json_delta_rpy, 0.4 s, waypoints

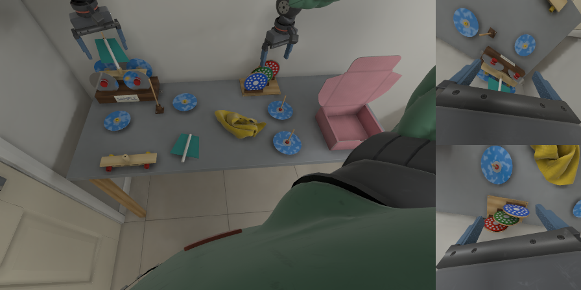R 685 -594 230, 0 0 -100, 0 100 0, 110. L 887 -2 331, 0 0 -100, 0 100 0, 110. Base. Camera 127 -38 749, 48 -25 -84, -46 -89 0

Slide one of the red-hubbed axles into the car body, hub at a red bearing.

{"right": {"position": {"x": 0.3, "y": 0.3, "z": 0.0}}, "left": {"position": {"x": 0.6, "y": 0.4, "z": -0.2}, "rotation": {"roll": -0.1, "pitch": 0.1, "yaw": 0.0}}, "base": {"forward": -59.2, "left": -79.2, "turn_left": 5.2}}
